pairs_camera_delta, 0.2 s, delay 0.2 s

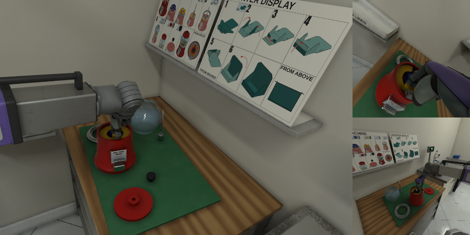R -209 59 800, -13 86 50, -36 -51 78, 7, tips 14 38 122, 23 59 122, 5 59 122, -8 29 65, -17 31 57. Base. Camera 646, 12 -85 -51

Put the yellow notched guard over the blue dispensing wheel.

position x=+0 y=+0 z=+0 rotation rx=+0.1 ry=+0.0 rz=+0.1 grip=+5 thumb thumb_x=+0 thumb_y=-3 thumb_z=+0 index index_x=+0 index_y=+4 index_z=+0 middle middle_x=+0 middle_y=+3 middle_z=+0 ring ring_x=+0 ring_y=+0 ring_z=+1 little little_x=+0 little_y=+0 little_z=+0 | base forward=+0 left=+0 turn_left=+0.0
